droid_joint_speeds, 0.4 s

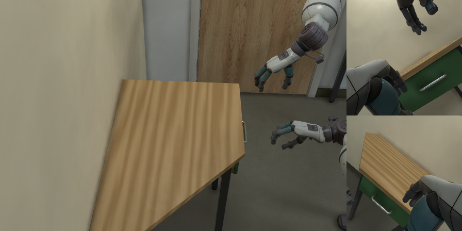R joints 92 64 -84 133 35 -68 69, 600 -182 890, 4 1 -100, 99 17 5, 81, tips 21 7 153, 30 109 155, 6 109 154. L joints 54 33 -85 119 -47 -83 90, 566 -14 740, 65 0 -76, -76 1 -65, 45, tips 21 -25 153, 30 -90 155, 6 -90 155. Torso joints 447. Base. Camera 946 1125 2010, 3 -71 -71, -100 -5 0

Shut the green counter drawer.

done
